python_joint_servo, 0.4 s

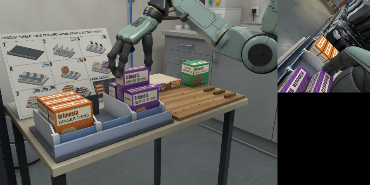R joints -35 10 113 36 -102 -63, 389 366 965, 12 8 -99, -35 94 3, 101, tips 19 -5 150, 30 117 152, 8 115 150, -14 51 67. Torso joints 712. Base. Camera -405 565 1151, 92 -25 -31, -27 -96 -1
arm.servo_j([-0.609, 0.183, 1.973, 0.634, -1.775, -1.107])
arm.gripper.move(0.101)
arm.move_thumb(0.019, -0.005, 0.150)
arm.move_index(0.030, 0.117, 0.152)
arm.move_middle(0.008, 0.115, 0.150)
arm.move_ring(-0.014, 0.051, 0.067)
torso.move(0.712)
base.move(0.000, 0.000, 0.000)

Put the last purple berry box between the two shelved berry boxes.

arm.servo_j([-0.609, 0.130, 1.882, 0.620, -1.654, -1.196])
arm.gripper.move(0.087)
arm.move_thumb(0.020, 0.006, 0.152)
arm.move_index(0.030, 0.114, 0.152)
arm.move_middle(0.008, 0.113, 0.150)
